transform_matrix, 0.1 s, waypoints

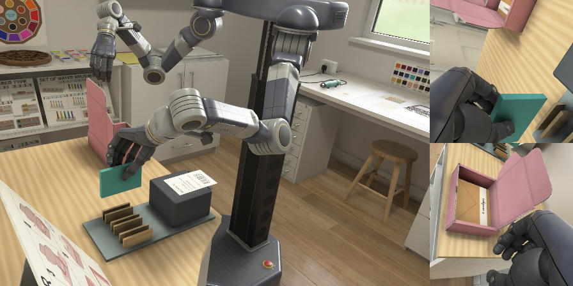R 440 -285 1013, 6 -3 -100, 48 87 0, 21, tips 15 29 124, 21 65 125, 4 65 125, -12 65 122, -27 68 109. L 623 237 950, 50 -6 -87, 13 99 0, 4, tips 16 -37 125, 22 -57 126, 4 -55 125, -12 -53 122, -28 -52 109. Base. Camera 933 900 1389, -59 -68 -43, -78 61 10
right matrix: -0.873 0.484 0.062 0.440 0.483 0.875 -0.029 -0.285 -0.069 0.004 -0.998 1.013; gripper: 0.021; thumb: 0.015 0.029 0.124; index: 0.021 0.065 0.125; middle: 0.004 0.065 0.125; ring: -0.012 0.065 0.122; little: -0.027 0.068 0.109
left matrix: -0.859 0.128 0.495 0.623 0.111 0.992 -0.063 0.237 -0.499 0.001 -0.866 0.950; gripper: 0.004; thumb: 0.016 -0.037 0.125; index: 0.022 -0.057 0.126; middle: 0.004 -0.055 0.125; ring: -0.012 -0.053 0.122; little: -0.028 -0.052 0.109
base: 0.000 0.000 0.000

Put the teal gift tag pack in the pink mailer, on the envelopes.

right matrix: -0.873 0.484 0.062 0.441 0.483 0.875 -0.029 -0.285 -0.068 0.005 -0.998 1.013; gripper: 0.020; thumb: 0.015 0.029 0.125
left matrix: -0.860 0.128 0.494 0.613 0.111 0.992 -0.064 0.237 -0.498 0.000 -0.867 0.976; gripper: 0.000; thumb: 0.017 -0.060 0.115; index: 0.020 -0.044 0.121; middle: 0.005 -0.050 0.123; ring: -0.012 -0.051 0.121
